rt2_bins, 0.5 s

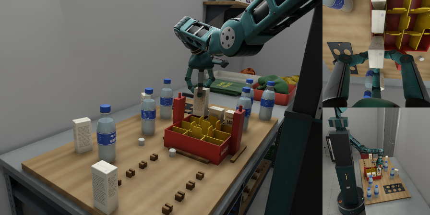R -233 -452 186, -6 -2 -100, 89 -46 -5, 28, tips 0 -23 151, 22 13 152, -16 9 150. Base. Camera 595 -11 434, -76 -57 -32, -61 79 3

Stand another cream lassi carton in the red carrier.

0 129 129 85 128 128 128 233 128 128 128 128 128 128 127 129 129 128 128 128
